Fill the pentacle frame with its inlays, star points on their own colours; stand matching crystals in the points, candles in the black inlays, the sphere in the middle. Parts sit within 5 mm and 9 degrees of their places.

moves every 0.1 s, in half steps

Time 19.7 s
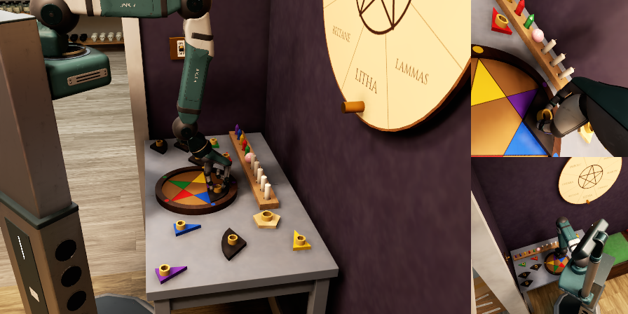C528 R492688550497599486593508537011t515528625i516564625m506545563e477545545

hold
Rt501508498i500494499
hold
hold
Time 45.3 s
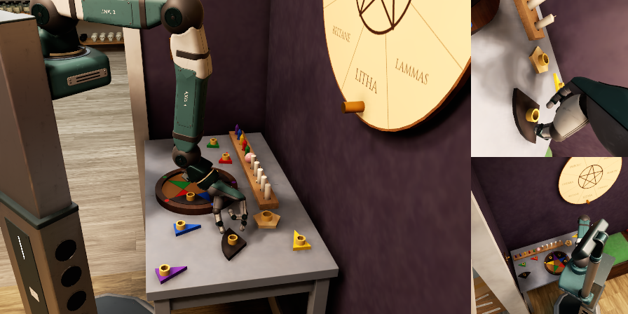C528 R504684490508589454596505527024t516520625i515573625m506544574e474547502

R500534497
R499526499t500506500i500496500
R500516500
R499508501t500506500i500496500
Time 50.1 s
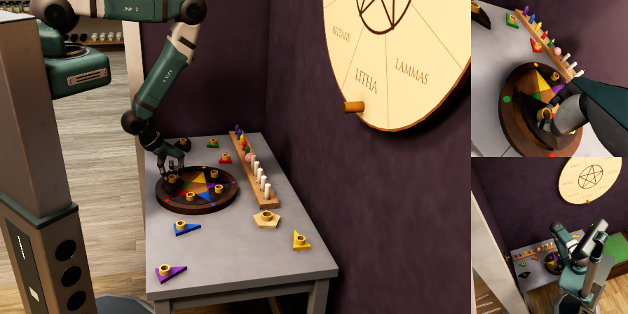C528 R454683555496600497592505538010t515530624i515566625m507545563e473552558

hold
hold
R500500500
R500504500499498499500
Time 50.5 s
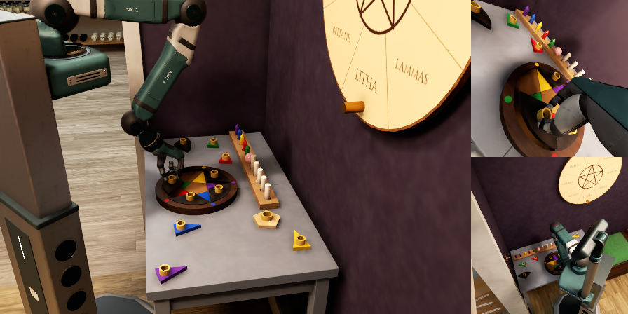C528 R454683555496600497592505538010t515530624i515566625m507545563e472553559

R499508501499494496500
R499512501497494494500
R499516501499496496500
R500516500
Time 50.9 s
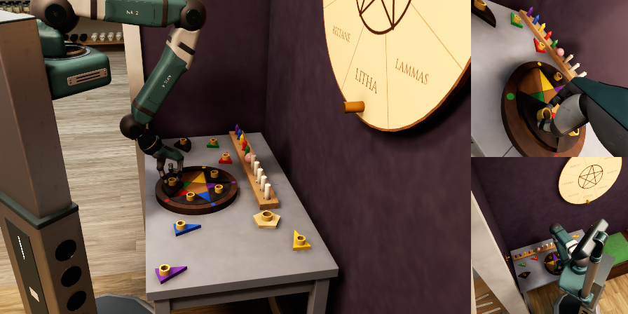C528 R454686555499600496591503542010t515530624i515566625m507545563e472557559

R500514500
R496510498
R492506494497498500500
R492502494497496500500
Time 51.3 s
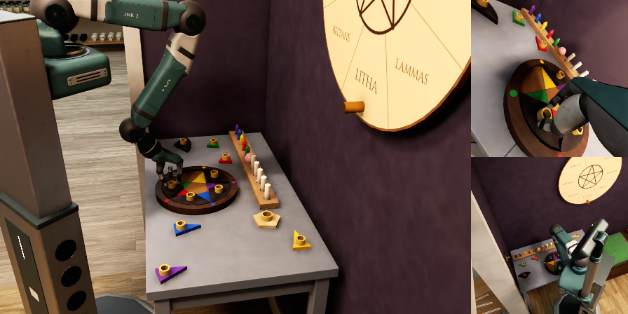C528 R453688555500600495590503543010t515530624i515566625m507545563e472559559

R494500497
hold
R499500499500500500500
hold
R499502499
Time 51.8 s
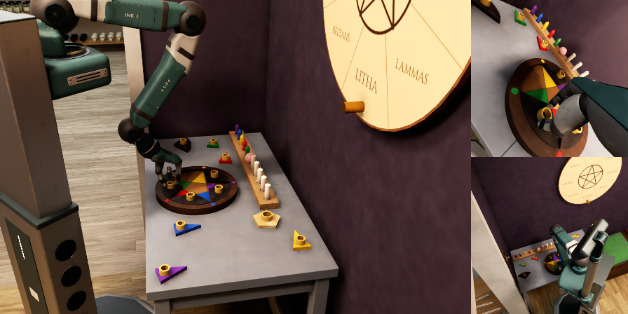C528 R452688554500600494590503543010t515531624i515567625m507545563e472559559

R500504497499498501500
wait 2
R500502500500500500500t500504499i501494498
Rt500501500i500498500
R500500500t500499500i500501500
Rt500497500i500503500
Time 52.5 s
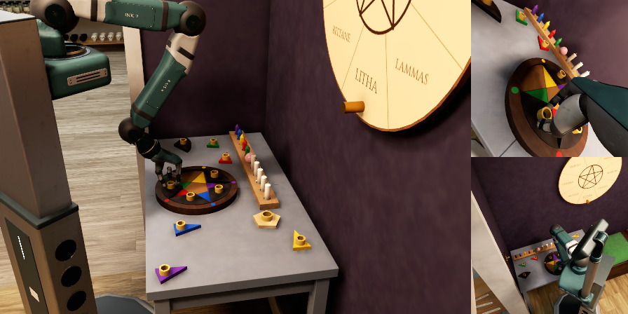C528 R452688554500600493590503544012t516530624i515568625m507545563e472559559

Rt500496500i500504500
hold
hold
Ri500502500
R500498500t500496500i500505500m500500502
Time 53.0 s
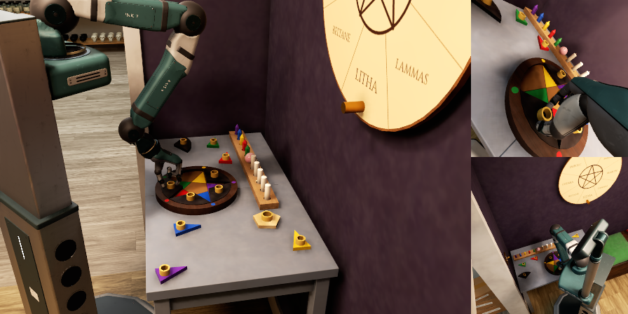C528 R452688554500600493590503544017t516526624i515571625m507545563e472559559

R501480501500498500500t499495500m500499506
R501462510499494499500i500501500m500498507
R500458541499480499500t500497500m500499507
R498466575496464498500m499500506
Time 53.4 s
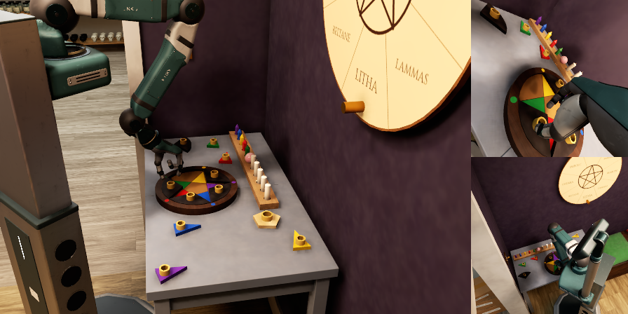C528 R453681560501600492585503553022t515521624i515574625m507543571e471552563

R499480602493452495500
R498494616493448493500
R496500623493448493500
R495500624493450493500m500500501
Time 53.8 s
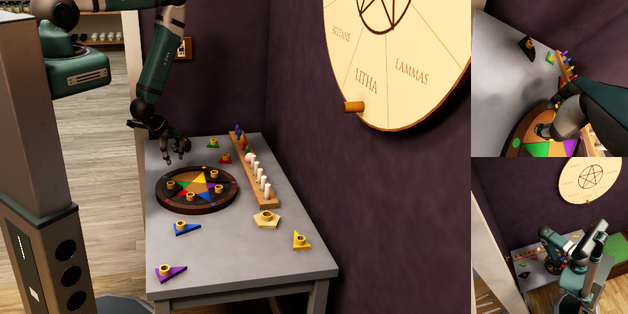C528 R453679584510599489558503581023t515521624i515574625m506543573e458544583

R495500624495454491500
R495500624496458490500
R494500623496460490500
R494500623495462491500
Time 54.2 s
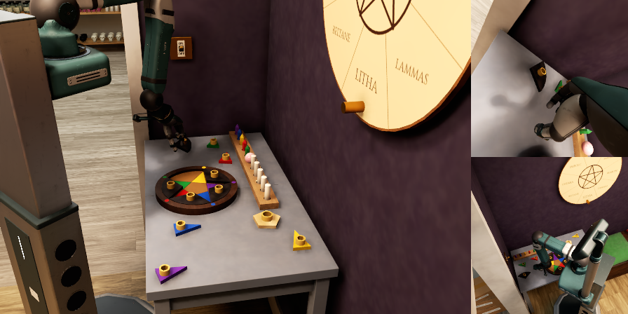C528 R453679611521597489530504595023t515521624i515574625m506543574e444539595

R494500623496464490500
R494500623498468491500
R492502619498472491500
R494504609499476493500
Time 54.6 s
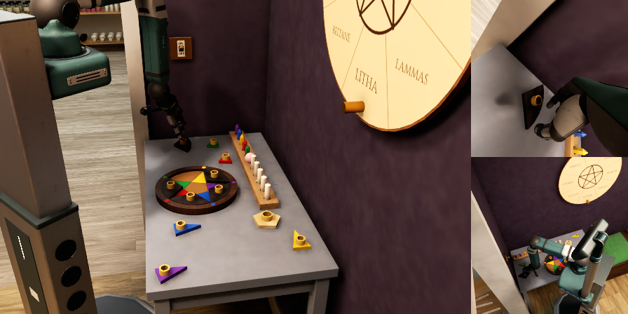C528 R452680636530595492508506600023t515521624i515574625m506543574e434539602

R494518576499484496500
R497530541500492497500
R496524517
hold
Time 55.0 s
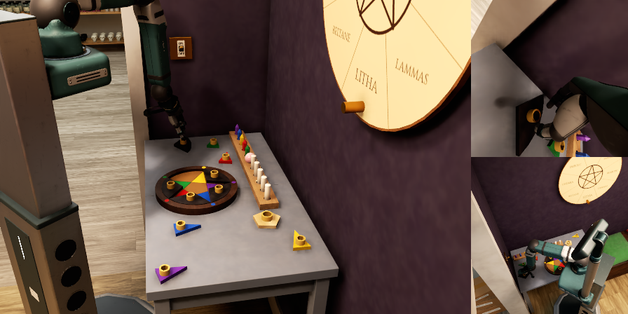C528 R452684645532594494502506600023t515521624i515574625m506543574e431545604

hold
hold
R500516500
R499532499
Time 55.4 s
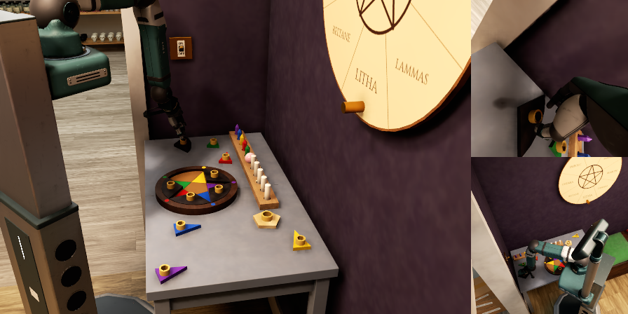C528 R452687645532595494502506600023t515521624i515574625m506543574e431546604

R499532499
R500524500501500499500t500504500i500495500
R500514500
R500506500t500504500i500495500
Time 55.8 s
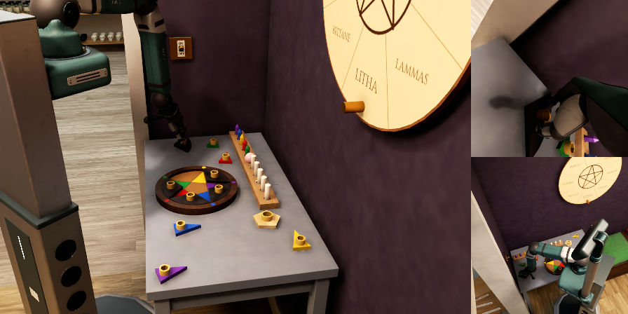C528 R452691645532594495502505600018t516524624i515570625m506543574e431552604

Rt500503500i500495500
Rt500503500i500495500
Rt499503500i500495500
Rt499503500i500495500
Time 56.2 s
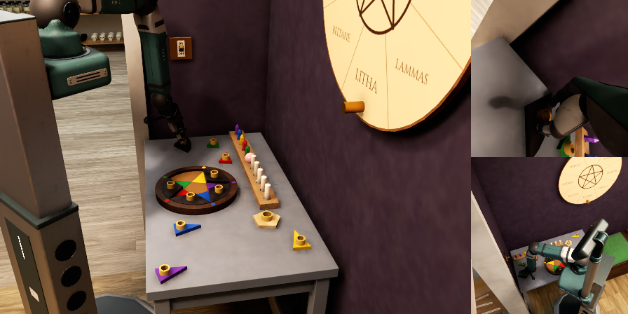C528 R452691645532594495502505600012t515527624i515565626m506543574e431552604

Rt500504500i500499500
Rt500502500i500496499
R500500500499502501500t501506499i501492498m500500497
R503500500501514510500t501506498
R504498502503528521500t501508498i502491498m500500497
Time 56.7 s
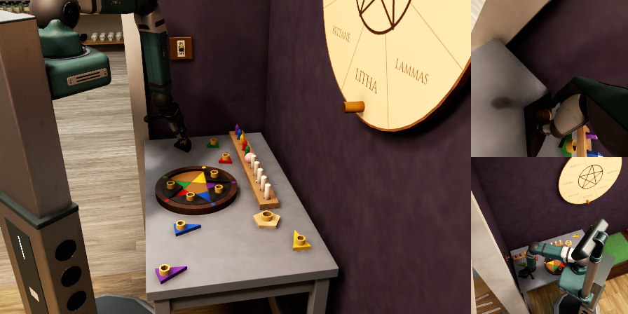C528 R452691645527596493509505599011t515528624i515564625m506543572e431552604

R506498500505540528500t501509498i501491498m500500497
R507498499507548531500i501492498m500500497
R507498499511554533500m500500497
R509498498513554532500
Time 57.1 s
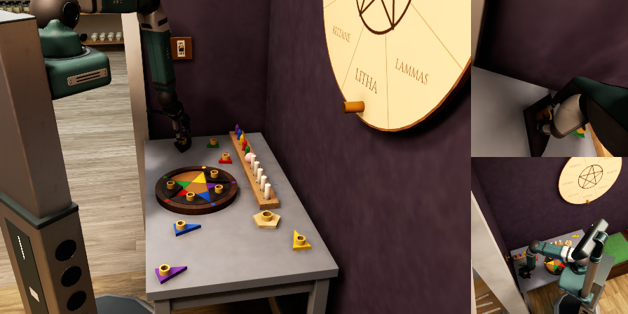C528 R452691645501600495544505590011t515528624i515563626m506543568e433551603

R507500496516552529500t501508498m500500497
R506500495520552528500
R505502493522552526500m500500497
R503502492526552525500
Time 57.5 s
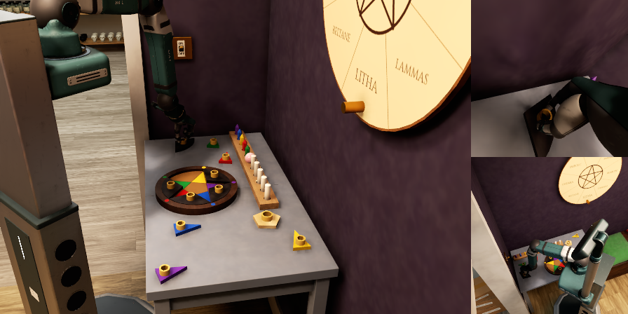C528 R453691645481597513574505567011t515528624i516563626m506543565e435552602

R503502492530550524500m500501498
R503502492533546521500
R502504490532538517500
R500500492526530514500
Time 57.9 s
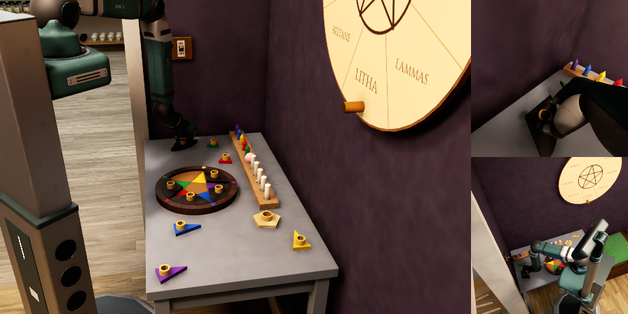C528 R453691644476587542591505542011t515528624i516563626m506544564e437557600

R500486497
R501470499500500500500
R502456496483482491500
R502448487469468485500
